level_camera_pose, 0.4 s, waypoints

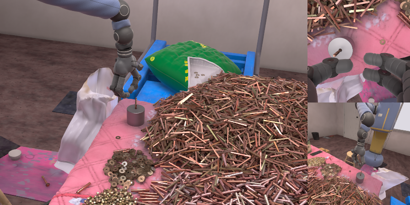R -79 853 1609, 7 100 1, -61 5 -79, 17, tips 0 -22 159, 15 17 160, -15 18 160. Camera 1023, 2 48 87, 100 -4 0
R480713652507600501439505421017t500500500i500500500m500500500

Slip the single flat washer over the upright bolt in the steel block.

R473721635501600500438500421029t500495500i500507501m500507501
